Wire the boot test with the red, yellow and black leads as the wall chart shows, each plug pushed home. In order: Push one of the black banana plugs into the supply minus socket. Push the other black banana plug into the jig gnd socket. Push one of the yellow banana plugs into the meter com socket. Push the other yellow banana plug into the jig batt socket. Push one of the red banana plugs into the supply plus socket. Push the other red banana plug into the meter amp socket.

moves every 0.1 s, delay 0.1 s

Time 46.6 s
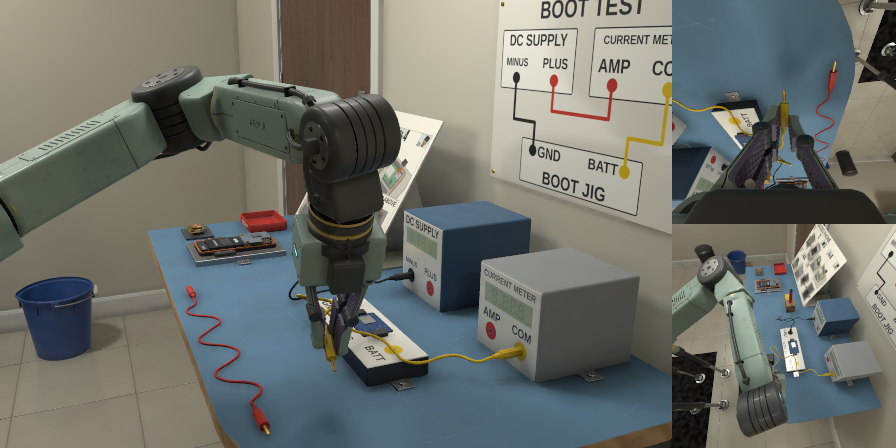C516 R498578419492589544401500484010e450520464

R512493513523521500500e507485481
R512493512523521498500e504485484
R512493512523521497500e501485486
R513493512523521495500e500488490
R513493512522520493500e498490493
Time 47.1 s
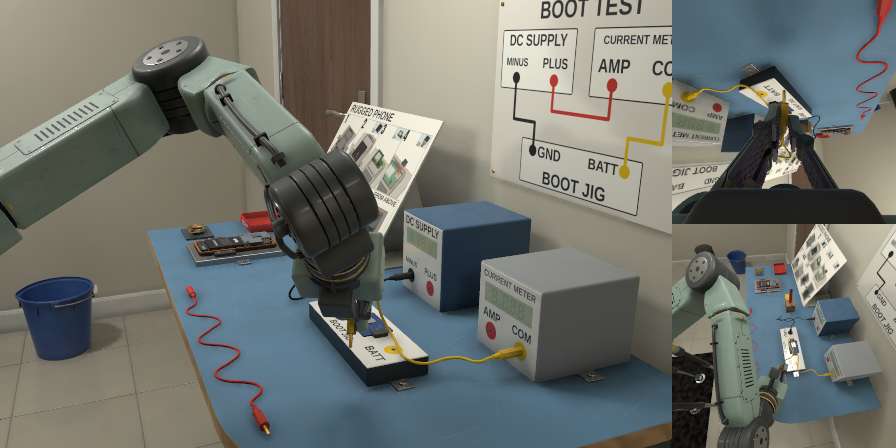C516 R505574427521558578403500526010e452512455

R513495512521520492500
R513498512521519491500
R513505513518515491500
R513513513515511491500
R510517512511507493500
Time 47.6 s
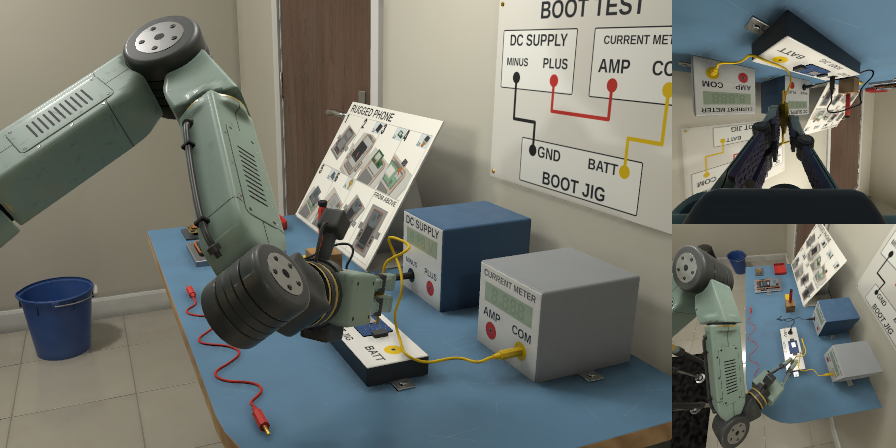C516 R512575434552523582415500553010e452510452

R507517510507503495500
R504512507504501497500
R502507503
hold
R500501501
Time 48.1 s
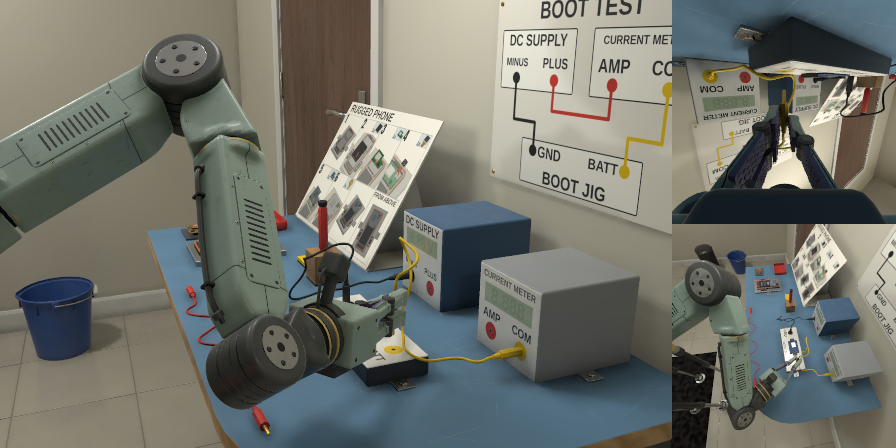C516 R515580437556514582417500556010e456514452

hold
hold
hold
R500502500
R500506501
R500508501
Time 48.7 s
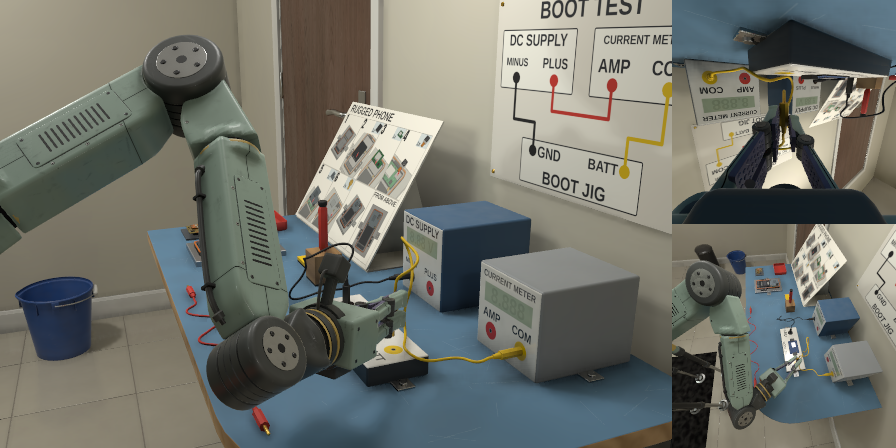C516 R515581437556514582417500556010e456515452

R500509500
R500508500
R500508500
R500507500
R500508500e504504496
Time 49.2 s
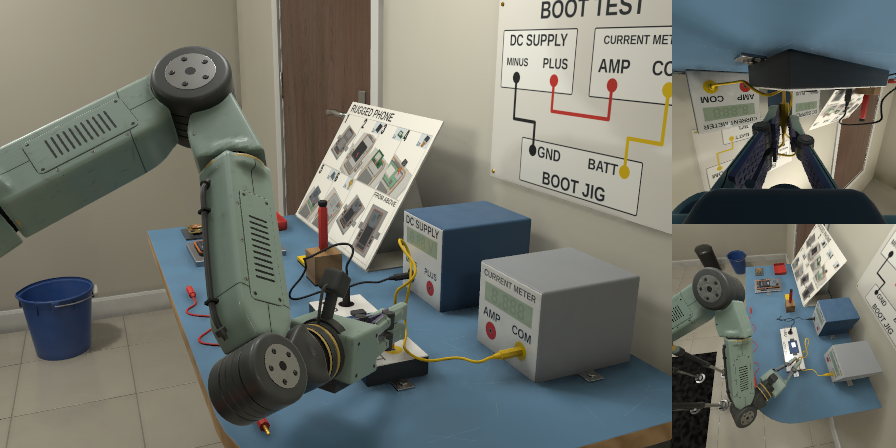C516 R515586437555514582417500556010e458519452

R500509500e504503496
R500511500500500500500e505506497
R500513500e505508498
R500514501e504507498
R500513501
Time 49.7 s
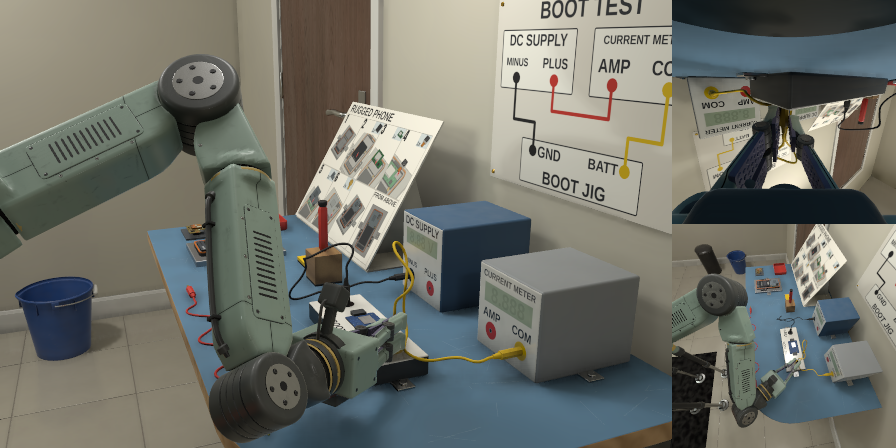C516 R515589437556512582417501556010e460521450

hold
hold
R500504501
R500500501
R500499501
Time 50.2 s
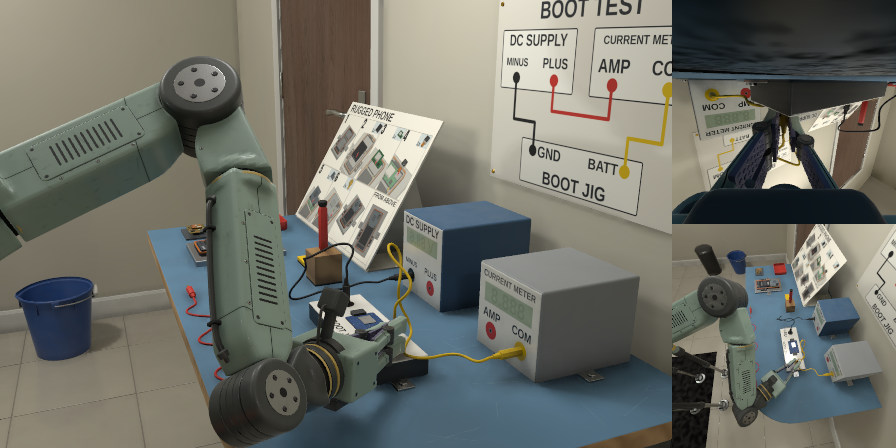C516 R515589437556513582417501556010e460520450

hold
hold
R500499500501500501515
R500500500
R500500500500499500500
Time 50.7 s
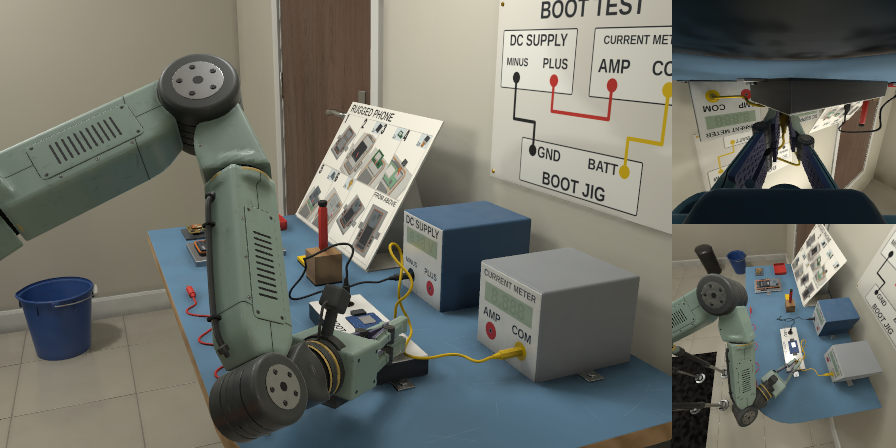C516 R515589437556513582417500556015e460520450

hold
hold
hold
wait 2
R496497494e500493496
R492493488499501501500e500488490
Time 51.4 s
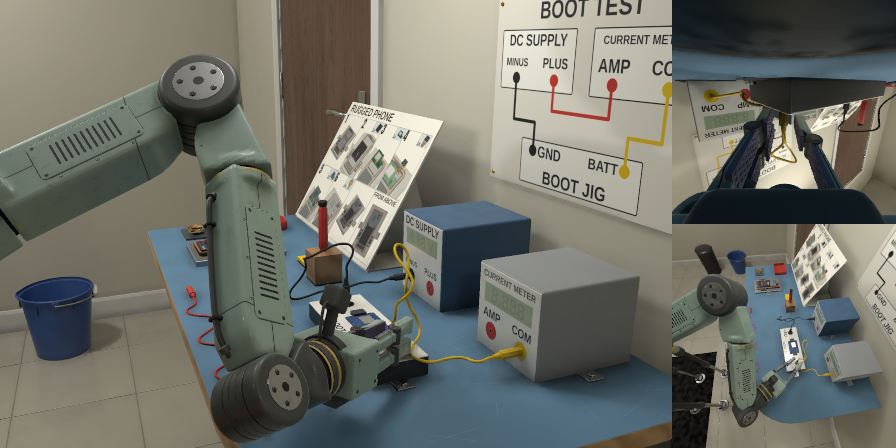C516 R514589437555514582417500555026e460519449

R487486481496500503500e495483493
R484480478492500505500e489480500
R482477480488499508500
R482477486484498511500e477485522
R477482501483495512500e472497537
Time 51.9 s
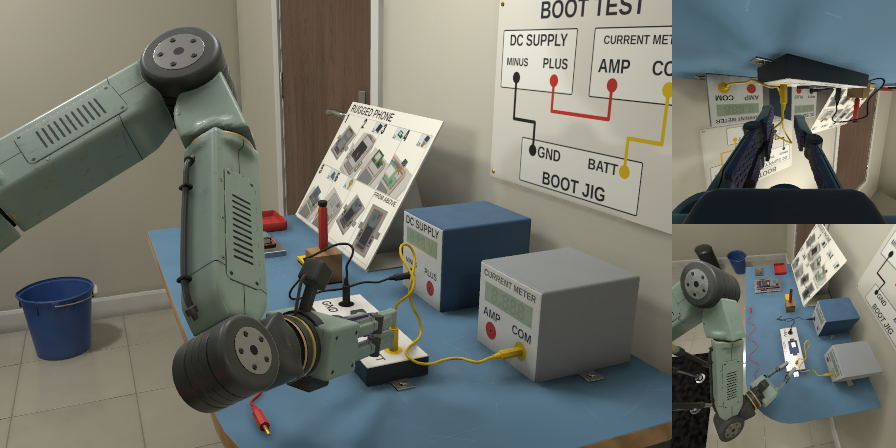C516 R507580427553530579417500556026e453510452

R472488518483492511500
R467496533483489509500
R464501542484487508500
R462504547484486508500
R463504548484486507500e439509542
